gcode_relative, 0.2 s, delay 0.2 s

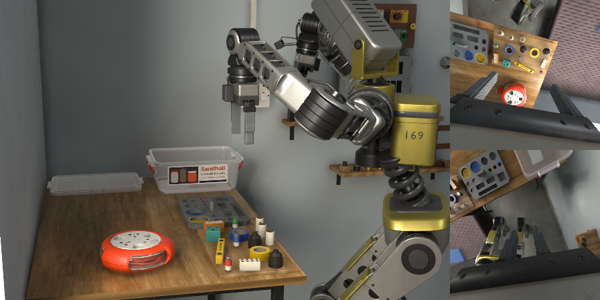R 269 -182 323, 16 5 -99, 26 -96 -1, 30. L 321 333 296, -1 0 -100, -46 89 0, 110. Base. Camera -4 1748 594, 24 -94 -23, -97 -25 1

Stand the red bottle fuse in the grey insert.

T2 G91 G1 X-0.5 Y-0.8 Z-13.4
